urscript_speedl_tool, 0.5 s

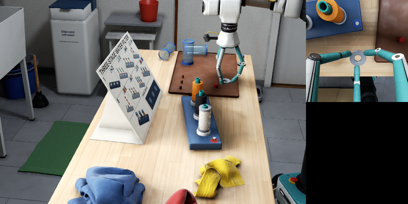R 286 708 1573, 1 100 0, 61 -1 79, 37, tips 0 -22 199, 22 13 199, -23 13 199. Base. Camera 1642, 0 46 89, 100 0 0

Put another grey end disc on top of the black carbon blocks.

speedl(in_tool([-0.007, -0.204, -0.088, 0.00, 0.00, 0.00]), a=5)
rq_move(222)
set_thumb([0.000, 0.000, 0.000])
set_index([0.000, 0.000, 0.000])
set_middle([0.000, 0.000, 0.000])
set_base([0.000, 0.000, 0.000])
